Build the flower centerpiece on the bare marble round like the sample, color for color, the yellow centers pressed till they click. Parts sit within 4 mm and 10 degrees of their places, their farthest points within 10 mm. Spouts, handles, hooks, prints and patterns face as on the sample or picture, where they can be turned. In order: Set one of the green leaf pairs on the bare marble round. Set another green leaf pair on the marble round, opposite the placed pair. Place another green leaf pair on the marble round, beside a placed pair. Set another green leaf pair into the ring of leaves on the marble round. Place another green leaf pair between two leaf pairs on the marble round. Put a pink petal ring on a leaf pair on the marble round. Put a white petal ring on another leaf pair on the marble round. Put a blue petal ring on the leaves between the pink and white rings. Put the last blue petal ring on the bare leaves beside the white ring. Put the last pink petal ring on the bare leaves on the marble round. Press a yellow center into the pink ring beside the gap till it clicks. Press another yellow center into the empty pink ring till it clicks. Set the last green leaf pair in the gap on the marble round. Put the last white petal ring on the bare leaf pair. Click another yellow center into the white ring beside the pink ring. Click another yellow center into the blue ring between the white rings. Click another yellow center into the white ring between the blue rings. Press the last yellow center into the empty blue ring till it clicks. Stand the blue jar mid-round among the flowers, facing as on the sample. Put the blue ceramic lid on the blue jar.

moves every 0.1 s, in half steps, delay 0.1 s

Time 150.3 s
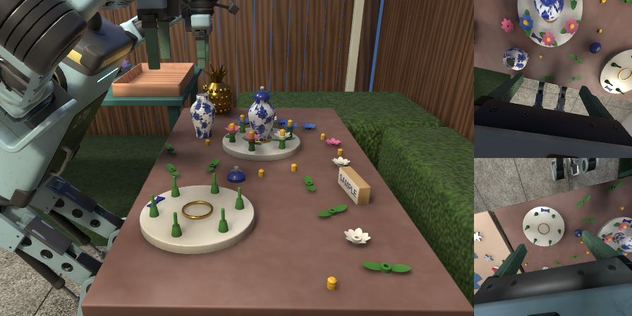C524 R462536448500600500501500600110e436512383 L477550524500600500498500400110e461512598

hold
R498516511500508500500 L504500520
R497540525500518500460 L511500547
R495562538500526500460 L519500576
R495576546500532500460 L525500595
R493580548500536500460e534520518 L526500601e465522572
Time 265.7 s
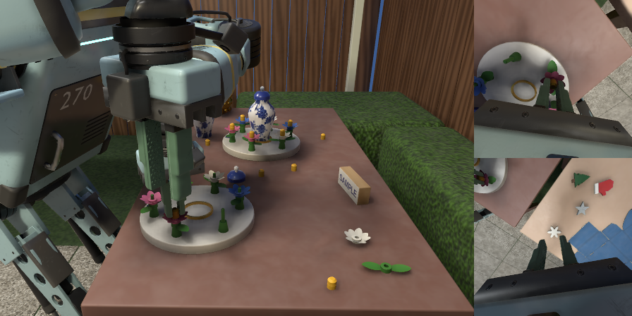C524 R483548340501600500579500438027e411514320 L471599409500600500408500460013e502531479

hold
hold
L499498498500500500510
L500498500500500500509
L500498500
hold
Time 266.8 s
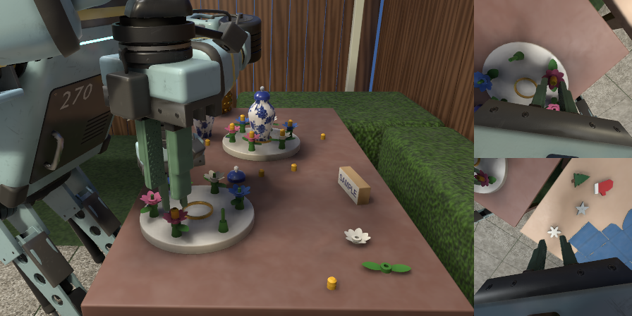C524 R483548340501600500579499438027e411514320 L471594410500600500408500460022e502529479

L550482564
L561492579
L565498588e533490597
L565498588e526488595
L564498586e520490600
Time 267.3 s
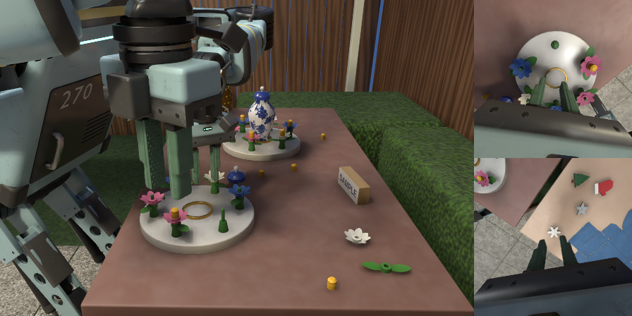C524 R483548340501600500579499438027e411514320 L486590429500600499408500460028e511525498

L562498587e513494599
L565498588e506492599
L565500588
L564496586
L562498587
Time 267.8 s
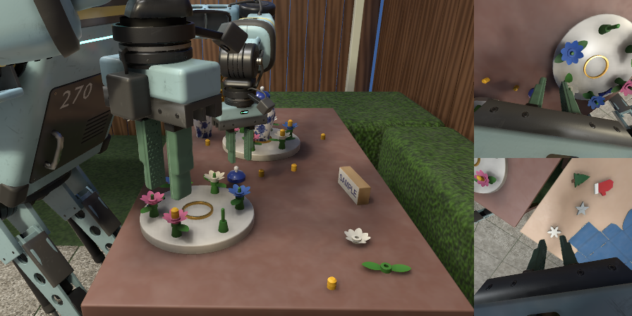C524 R483548340501600500579499438027e411514320 L503589452500600499408499460028e514523526

L563498589
L563500589e479496585
L565502588e477492575
L562502587
L563502589
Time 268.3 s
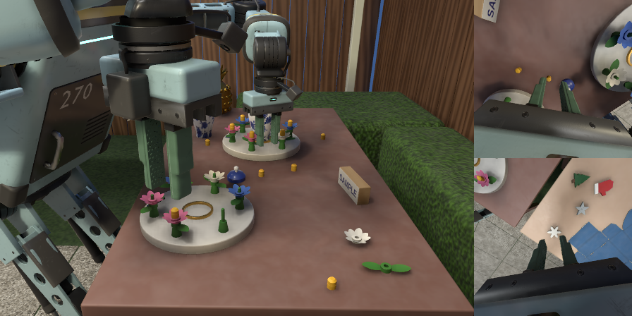C524 R483548340501600500579499438027e411514320 L520589476500600499408499460028e509522550

L563504589
L563506589
L560508588e475498543
L561510590
L563510589
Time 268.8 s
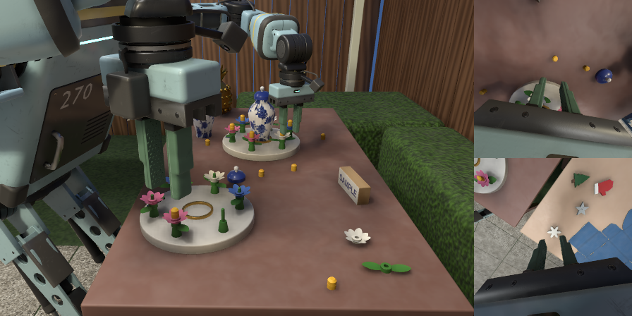C524 R483548340501600500579499438027e411514320 L539591502500600499408499460028e500523568

L560514588
L559516586
L559522586e490504513
L559526584
L559530586
